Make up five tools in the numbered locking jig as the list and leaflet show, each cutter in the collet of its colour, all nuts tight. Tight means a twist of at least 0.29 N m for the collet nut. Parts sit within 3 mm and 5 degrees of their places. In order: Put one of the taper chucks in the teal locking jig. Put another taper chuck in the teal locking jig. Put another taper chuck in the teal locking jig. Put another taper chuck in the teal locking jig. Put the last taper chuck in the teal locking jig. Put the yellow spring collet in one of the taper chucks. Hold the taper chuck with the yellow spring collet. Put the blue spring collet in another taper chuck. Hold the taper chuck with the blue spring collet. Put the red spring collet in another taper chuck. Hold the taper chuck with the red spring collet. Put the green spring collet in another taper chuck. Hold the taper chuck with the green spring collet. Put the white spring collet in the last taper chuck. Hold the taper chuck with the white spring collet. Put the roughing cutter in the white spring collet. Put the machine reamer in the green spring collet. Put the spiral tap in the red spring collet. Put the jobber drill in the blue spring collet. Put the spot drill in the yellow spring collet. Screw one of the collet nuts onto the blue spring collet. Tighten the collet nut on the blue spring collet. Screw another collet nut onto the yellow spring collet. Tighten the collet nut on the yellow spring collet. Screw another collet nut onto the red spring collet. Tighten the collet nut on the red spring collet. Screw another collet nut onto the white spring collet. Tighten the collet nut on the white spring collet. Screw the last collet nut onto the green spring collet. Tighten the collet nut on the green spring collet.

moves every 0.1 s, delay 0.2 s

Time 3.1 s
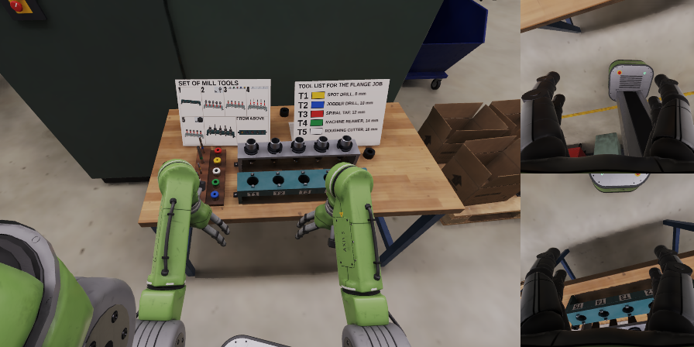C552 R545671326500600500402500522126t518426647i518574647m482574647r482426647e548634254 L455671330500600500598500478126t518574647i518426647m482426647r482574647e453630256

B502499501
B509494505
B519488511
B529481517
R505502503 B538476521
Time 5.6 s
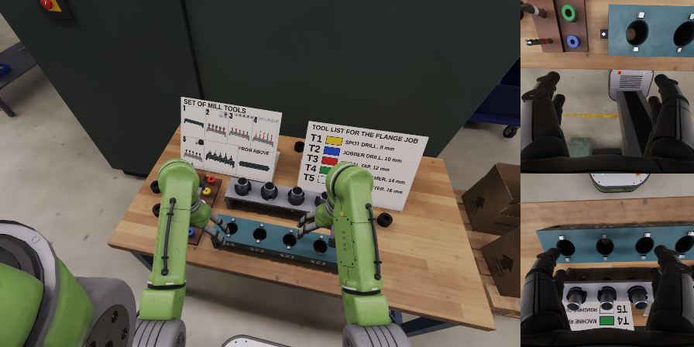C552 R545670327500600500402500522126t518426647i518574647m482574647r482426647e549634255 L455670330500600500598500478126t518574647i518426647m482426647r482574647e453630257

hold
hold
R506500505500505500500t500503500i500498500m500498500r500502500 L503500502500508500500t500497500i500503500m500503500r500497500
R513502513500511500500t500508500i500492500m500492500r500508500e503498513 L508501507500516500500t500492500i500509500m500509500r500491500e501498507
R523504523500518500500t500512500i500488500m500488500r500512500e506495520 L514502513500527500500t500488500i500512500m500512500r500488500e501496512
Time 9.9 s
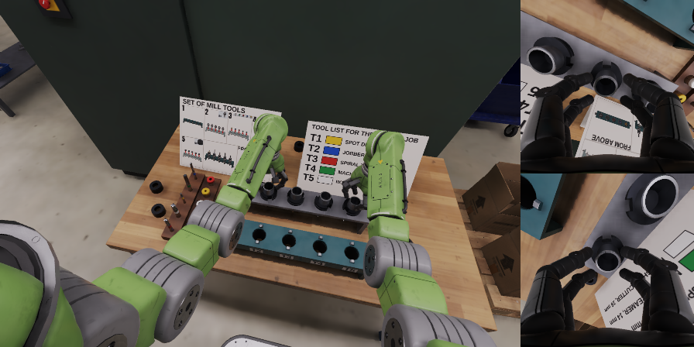C552 R579683363500600499459501591037t518474646i518526646m482526646r482474646e562622288 L506680378500600500402500482037t518527646i518474646m482474646r482526646e476620307

Rt500512500i500489500m500489500r500511500 Lt500494501i500505501m500505501r500495501
Rt500512500i500488500m500488500r500512500 Lt500491501i500509502m500509502r500491502
Rt500504498i500494498m500494498r500506498 Li500508500m500508500r500492500
Rt500510495i500484493m500483493r500516493 Lt500493497i500512495m500512495r500487495
R500500499t500518490i500473486m500471485r500527486 Lt500489494i500519490m500522489r500478489
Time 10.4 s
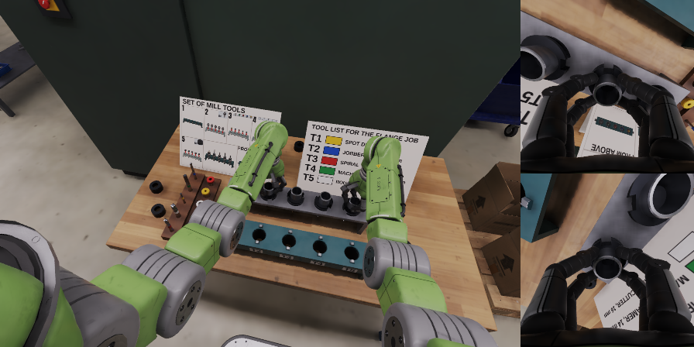C552 R579686363500600499459501591019t518483647i518518647m482519647r482482647e562623287 L507686379500600500402500482023t518519647i518481647m482480647r482520647e476621307

Rt500521490i500471484m500468483r500530484 Lt500489494m500521490
Rt500520490i500471485r500530484 Lm500520491
Rt499520490 Lt500489495
L499497497
Lm500520491
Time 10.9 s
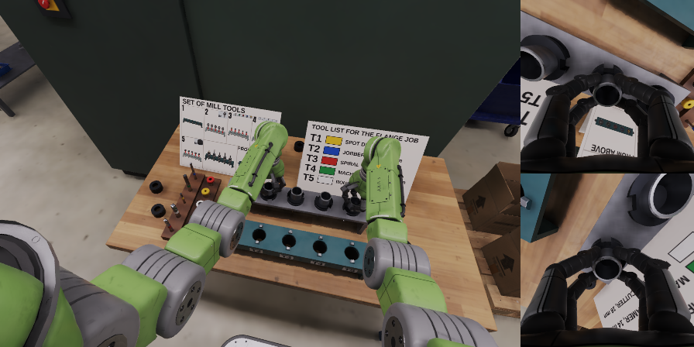C552 R579687363500600499459501591014t519485645i518515645m482516646r482484645e562623287 L507686378500600500402500482015t519516645i518485645m482483646r482517646e476621307

Lt499488494i500521490m500523489r500476488
Lt499486493i500524488m500526487r500473486
Lt499483492i500527486m500529485r500470484
R500494498500499500500 L499493498t499484492m500529484
R500486498500496500500 L499486498500502500500
R499474498501493500500 L500474498500503500500
R498457497501489500500 L500458498501505500500
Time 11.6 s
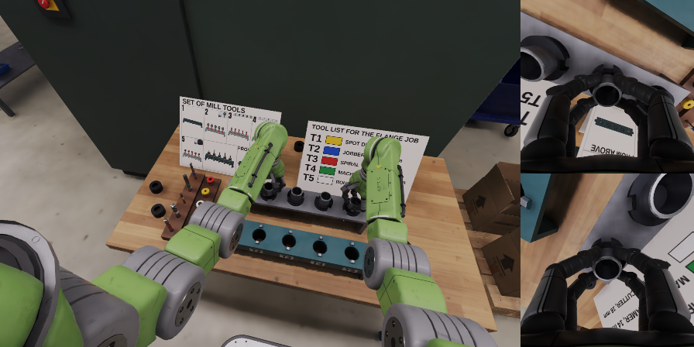C552 R579687362500600499458501591014t519485645i518515645m482516646r482484645e562623286 L506686378500600500402500482014t519515645i518485645m482483646r482517646e475621306

R497443493501486500500 L498444494501505500500
R496440488500484500500 L496441489501506500500
R495448481500485500500 L494448481500506500500
R493466473499485500500 L491463472499506500500
R491479464499485500500 L489475463499506500500
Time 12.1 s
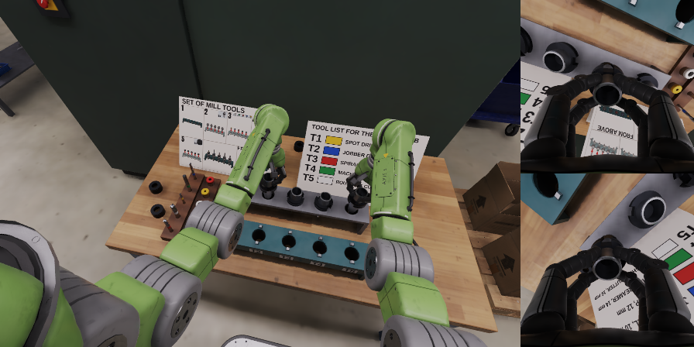C552 R579668360500600500441500581014t519485645i518515645m482516646r482484645e561621285 L505668375500600501400500490014t519515645i518486645m482484645r482517646e475618304

R489488454499484500500 L487485454500506500500
R488489447500484500500 L487490448500506500500
R488490445499485500500 L488492445499506500500
R489494450499485500500 L491496449499506500500
R492507460499485500500 L493508459499506500500
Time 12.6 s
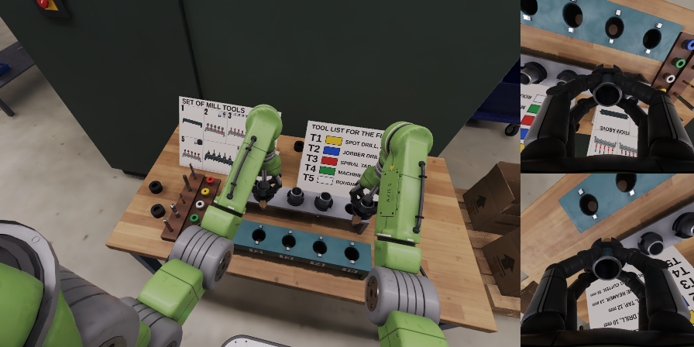C552 R575658341500600501422500562014t519485645i518515645m482516646r482484645e557622269 L500658356500600501400500501013t519515645i518486645m482484645r482517646e469621288

R494523470499484500500 L495522472499506500500
R496537481499484500500 L498535484499507500500e491503479
R497541489499486500500e498514490 L500538492500506500500e493502484
R499532494500489500500 L499531496501505500500e496506491
R499519495500492500500i501472485m501470484r501530484e499507496 L499518497501503500500e498510497
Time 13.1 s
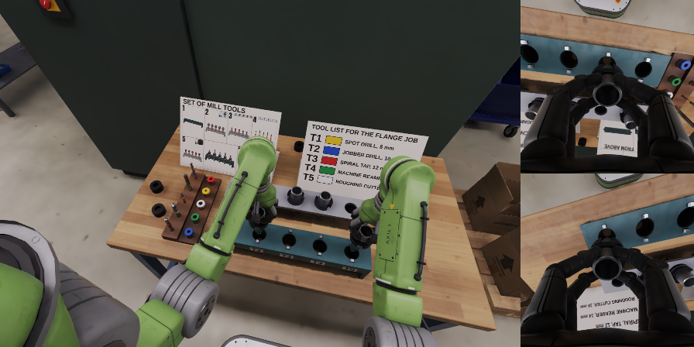C552 R571667324500600500408500539014t519485645i518515645m482516646r482484645e554629253 L498667340501600500401501512013t519515645i518486645m482484645r482517646e463626274

R499505496 L498504497e500503500
Re500497502 Le501499501
R499496498
L500496499
R499499499501499500500t498519491i501472485m501470484r501530484e500496500 L500499500e501495502
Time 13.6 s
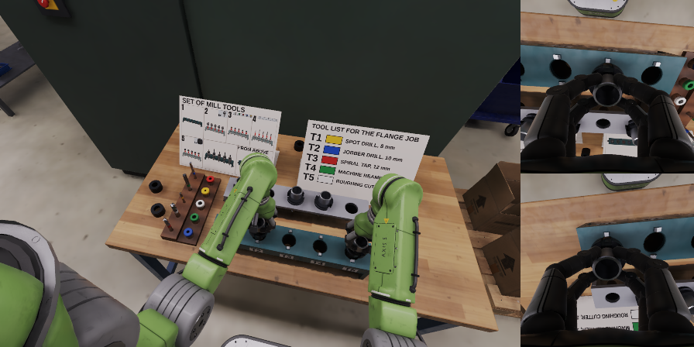C552 R571676322500600499404500528014t519485645i518515645m482516646r482484645e553631249 L497676338500600500401500517013t519515645i518486645m482484645r482517646e462627270

R499503500501497500500i501472485m501470484r501530484 L500504500500501500500
R498509499501496500500i501472485m501470484r501530484 L500510500
R498514498i501472486m501470484r501530484 L500515499
R499514498i501472486m501470484r501530484 L500515499
R499511498i502472486m501470484r501530484 L499512498i501526486m501528485r501470484
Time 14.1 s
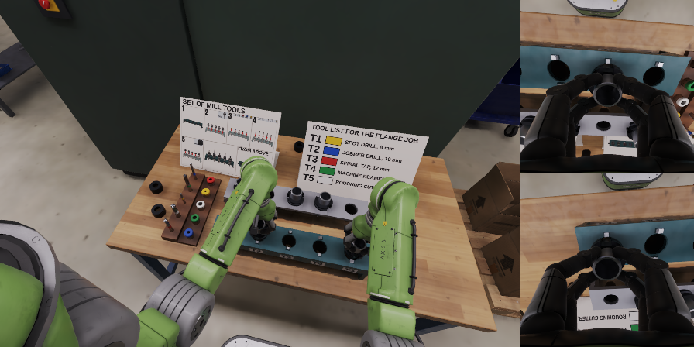C552 R571681322500600500403500524014t519485645i518515645m482516646r482484645e553632248 L497680339500600500402500518013t519515645i518486645m482484645r482517646e462628270

R499510498t499512495i501482493m501481492r501519492 L500510498t499490496i501517493m501518493r501481492
R499505499t500502499i500497499m500496499r500504499 L499505499t500498499i500503499m500503499r500497499
Rt500499500i500501500m500501500r500499500 Lt500501500i500499500m500499500r500501500
Rt500499500i500501500m500501500r500499500 L499503500t500501500i500499500m500498500r500501500
Rt500498500i500502500m500502500r500499500 Lt500502500i500499500m500498500r500501500
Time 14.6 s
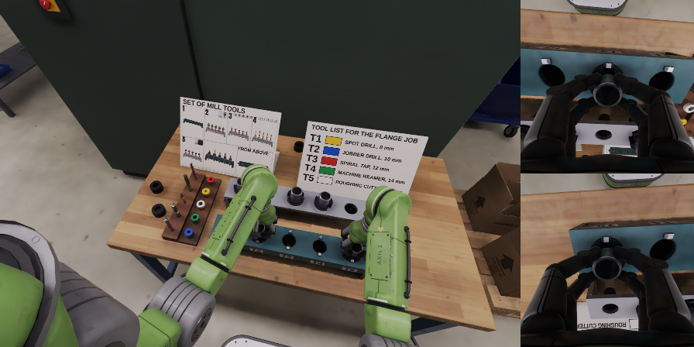C552 R571687324500600501403500524015t519485646i518516646m482517646r482483646e553635249 L498687340500600501402500518015t519516645i518485645m482484646r482518646e462631272

R500501499t500498500i500502500m500502500r500498500 Lt500502500i500498500m500498500r500502500
Rt499492500i500508500m500508500r500493500 Lt499508500i500491500m500492500r500508500
Rt499489500i500511500m500510500r500490500 Lt499511501i500489500r500509500
Rt499492500i500510500m500507500r500492500 Lt499511502i500488501m500493501r500507501
Ri500505500r500496500 Lt500504501i500495501
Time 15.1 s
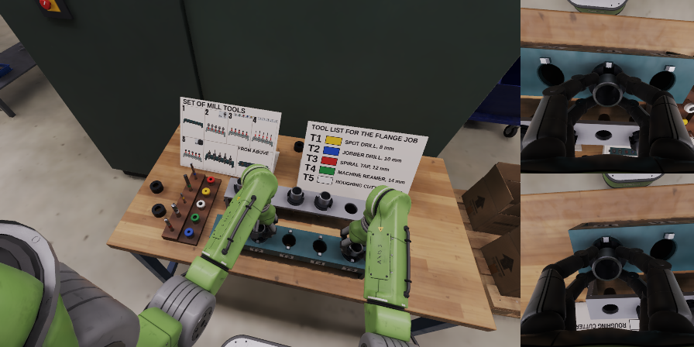C552 R571687323500600500403500524024t519480646i518520646m482521646r482479646e553635249 L498687340500600500402500518025t519521645i518480646m482479646r482521646e462631272

R499495499500498500500t500497500i500504500m500504500r500496500 L499496498500497500500t500502501i500496501m500495501r500504501
R499486501500493500500t500497501i500502501 L499487501500490500500t500501500i500499500r500503500
R498478507500488500500 L498480509499482500500
R495473520500482500500 L495477523499474500500
R492476535500478500500 L492480537500467500500
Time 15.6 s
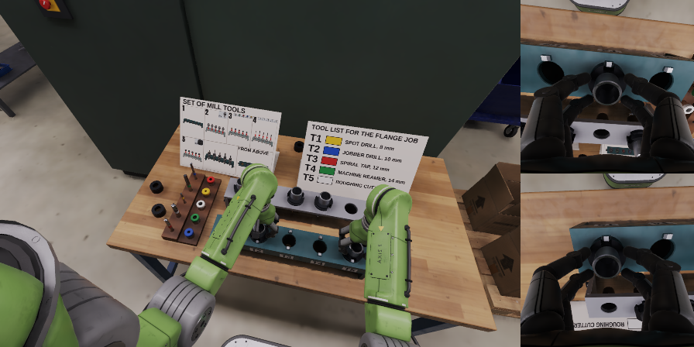C552 R571685323500600500402500520044t519470646i518530646m482530646r482470646e553634249 L498686340500600500401500512045t519530647i518469647m482471647r482530647e462630271

R489484547499476499500 L489487548500464500500
R486493553499476500500 L485493552500464501500
R482496555500476500500 L481495553500465501500
R479497552501476500500 L478496551501465500500
R476497549502476500500 L476495547502464500500
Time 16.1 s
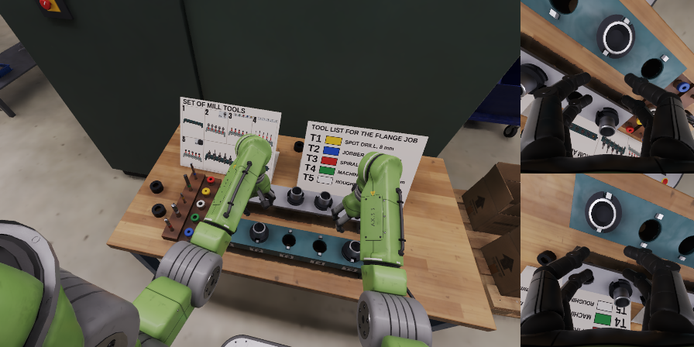C552 R567676342500600499402500483046t519469647i518531647m482531646r482469646e554626267 L493678359500600499410500457046t519531647i518469646m482470647r482531647e466621288

R477497543502478500500 L477495541502467500500
R481497532502482501500 L482496530501474500500
R488498519502488501500 L488497519501482500500
R495499508501494500500 L495498508
hold
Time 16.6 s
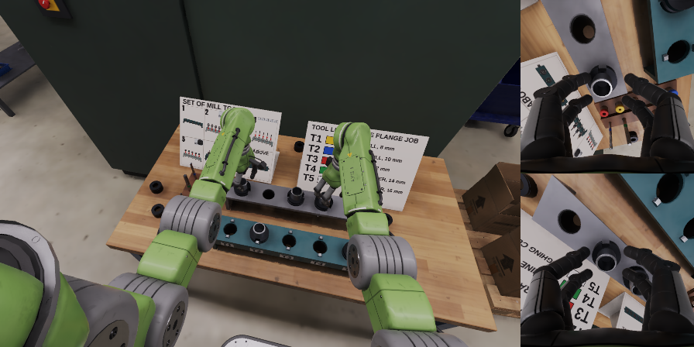C552 R556675365501600499416500446046t519469647i518531647m482531646r482469646e552615288 L483676381500600498448499415046t519531647i518469646m482470647r482531647e465611306

L501499497501500500500
hold
hold
L500500499
R500500499 L501501500
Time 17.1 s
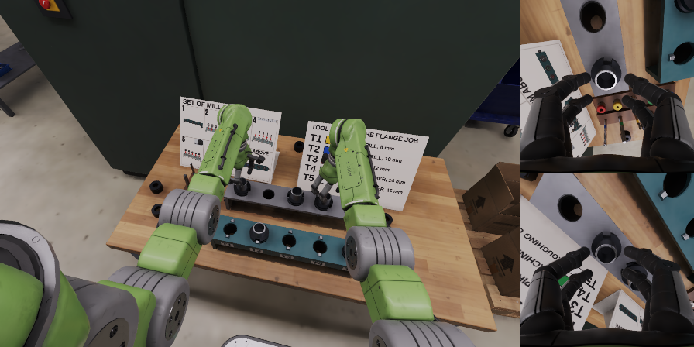C552 R555675368501600500419500442046t519469647i518531647m482531646r482469646e551614290 L482676384500600500455500411046t519531647i518469646m482470647r482531647e465610308

R501500499
hold
hold
R500499498
Rt500502500i500498500m500499501r500501501 Lt500498500i500501500m500502500r500498500
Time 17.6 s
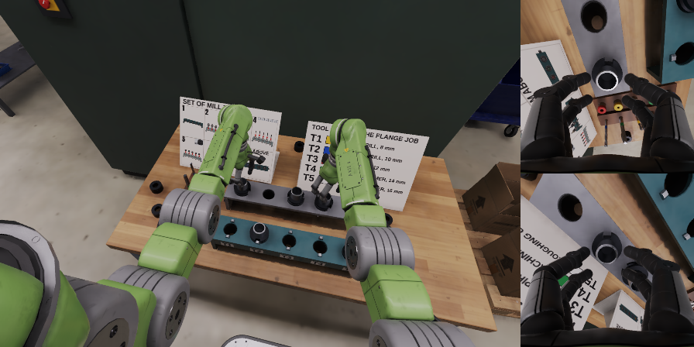C552 R555675368501600500419500442046t519469647i518531647m482531646r482469646e551614290 L482676384500600500455500411046t519531647i518469646m482470647r482531647e465610308

R500504499i500497499m500499500r500501500 L500504499i500503499m500503499r500497499
R500511499501500501500t500508498i500488497m500489498r500511498 L501510499500500501500t500492498i500512497m500512497r500488497
R500518499t500503500i500498500m500497500r500504500 L501516498t500497500i500503500m500502500r500497500
R500522498t500506499i500493499m500492499r500508499 L502520498t500494499i500506499m500507499r500493499
R500521498500500500500t500498501i500504501m500502501r500498501 L500519499t500502501i500496502m500496502r500503502
R500516499t500500501i500500501m500500501r500500501 L500515499t500500501i500499501m500500501r500500501
